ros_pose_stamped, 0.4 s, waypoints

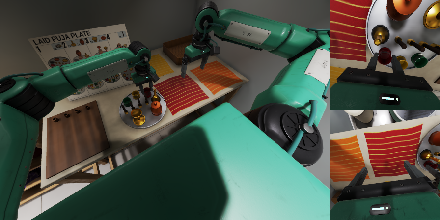R 430 -399 907, 0 0 -100, 0 100 0, 110. L 523 -176 807, 0 0 -100, 1 100 0, 40. Base. Head -32 57. Camera 114 -40 1260, 46 -28 -84, -53 -85 0
right_pose: {position: {x: 0.4303, y: -0.3992, z: 0.9069}, orientation: {x: 0.000, y: -1.000, z: -0.001, w: 0.001}}
right_gripper: {position: 0.1100}
left_pose: {position: {x: 0.5234, y: -0.1760, z: 0.8075}, orientation: {x: 0.003, y: 1.000, z: 0.000, w: 0.001}}
left_gripper: {position: 0.0398}
base: {forward: 0.0000, left: 0.0000, turn_left: 0.000}
head: {pan: -0.555, tilt: 0.996}

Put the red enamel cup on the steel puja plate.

right_pose: {position: {x: 0.4303, y: -0.3989, z: 0.9070}, orientation: {x: 0.000, y: -1.000, z: -0.001, w: 0.001}}
left_pose: {position: {x: 0.5239, y: -0.1755, z: 0.8032}, orientation: {x: 0.003, y: 1.000, z: 0.000, w: 0.001}}
left_gripper: {position: 0.0374}
base: {forward: 0.0001, left: 0.0001, turn_left: 0.000}
